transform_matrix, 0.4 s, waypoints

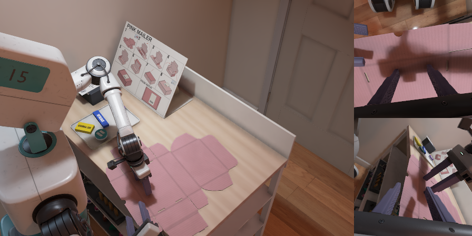R 296 -68 29, 23 91 -34, 75 6 66, 64. L 375 35 20, 12 1 -99, -7 100 0, 72. Base. Camera 62 -796 1274, 34 61 -71, 87 -49 0
right matrix: -0.621 0.749 0.230 0.296 0.406 0.056 0.912 -0.068 0.671 0.660 -0.339 0.029; gripper: 0.064
left matrix: -0.990 -0.069 0.120 0.375 -0.068 0.998 0.010 0.035 -0.120 0.002 -0.993 0.020; gripper: 0.072
base: 0.000 0.000 0.000

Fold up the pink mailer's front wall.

right matrix: -0.673 0.694 0.256 0.293 0.402 0.052 0.914 -0.068 0.621 0.718 -0.314 0.004
left matrix: -0.990 -0.068 0.121 0.376 -0.068 0.998 0.009 0.035 -0.121 0.001 -0.993 0.013
